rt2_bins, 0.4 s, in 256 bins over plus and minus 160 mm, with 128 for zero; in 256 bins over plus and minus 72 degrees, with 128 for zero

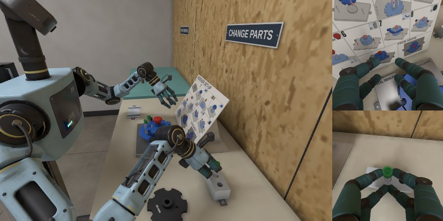R 595 -157 938, 69 9 -72, 13 -99 0, 14, tips 18 -15 130, 19 16 130, -19 6 131, -19 -5 131. L 522 251 1016, 59 -25 -77, -39 -92 0, 27, tips 19 21 131, 19 -22 131, -19 -21 131, -19 22 131. Base. Camera 384 -578 1378, 11 89 -44, 99 -13 -1

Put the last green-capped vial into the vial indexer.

0 129 128 159 128 128 128 255 128 129 129 128 128 128 128 128 128 128 128 128 128 128 128 128 128 128 194 128 128 128 128 128 128 128 128 128 128 128 128 128 128 128
